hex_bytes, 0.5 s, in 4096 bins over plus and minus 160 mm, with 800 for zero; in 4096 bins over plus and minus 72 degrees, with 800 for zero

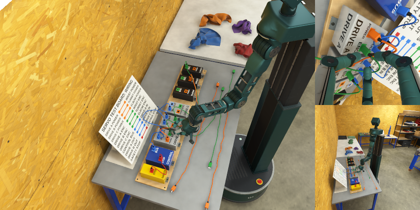R 34 1428 945, -67 70 24, -66 -71 25, 31, tips 0 -23 152, 21 12 153, -21 12 152. Base. Camera 1556, -4 78 62, 100 5 0

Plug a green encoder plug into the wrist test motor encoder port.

79C7F07A681580085ACA1800800800800800800800800800800800800
